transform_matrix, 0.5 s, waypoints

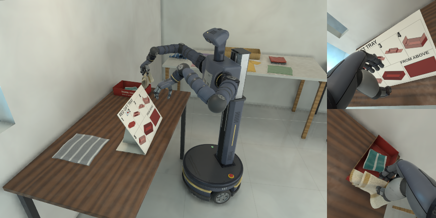R 497 -424 979, -12 7 -99, 84 -53 -14, 10, tips 14 38 123, 21 62 125, 4 64 125, -13 60 122, -28 61 109. L 479 156 1054, 10 -2 -99, -97 23 -10, 52, tips 15 -13 124, 21 -80 125, 4 -80 126, -13 -81 122, -27 -83 110. Base. Camera 753 1405 1703, -19 -85 -50, -97 22 -1
right matrix: 0.533 0.838 -0.121 0.497 0.846 -0.528 0.070 -0.424 -0.005 -0.140 -0.990 0.979; gripper: 0.010; thumb: 0.014 0.038 0.123; index: 0.021 0.062 0.125; middle: 0.004 0.064 0.125; ring: -0.013 0.060 0.122; little: -0.028 0.061 0.109
left matrix: -0.228 -0.968 0.102 0.479 -0.974 0.227 -0.022 0.156 -0.002 -0.104 -0.995 1.054; gripper: 0.052; thumb: 0.015 -0.013 0.124; index: 0.021 -0.080 0.125; middle: 0.004 -0.080 0.126; ring: -0.013 -0.081 0.122; little: -0.027 -0.083 0.110
base: 0.000 0.000 0.000

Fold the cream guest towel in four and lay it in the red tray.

right matrix: 0.533 0.837 -0.121 0.472 0.846 -0.529 0.071 -0.420 -0.005 -0.140 -0.990 0.965; gripper: 0.000; thumb: 0.015 0.043 0.121; index: 0.020 0.060 0.124; middle: 0.004 0.062 0.124; ring: -0.013 0.059 0.121
left matrix: -0.223 -0.969 0.104 0.480 -0.975 0.222 -0.020 0.157 -0.003 -0.106 -0.994 1.055
base: 0.000 0.000 0.001
